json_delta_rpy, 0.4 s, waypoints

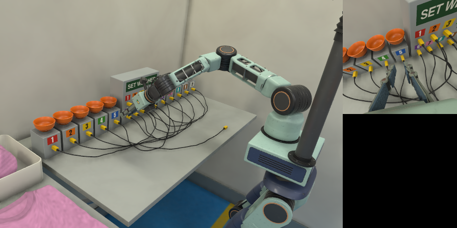R 649 204 948, 71 -5 -70, -8 -100 -1, 28. Camera -142 1078 1518, 49 -76 -42, -81 -58 11

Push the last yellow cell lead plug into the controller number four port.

{"arm": {"position": {"x": -93.7, "y": -117.2, "z": 26.3}, "rotation": {"roll": -0.4, "pitch": 0.3, "yaw": -21.3}}}
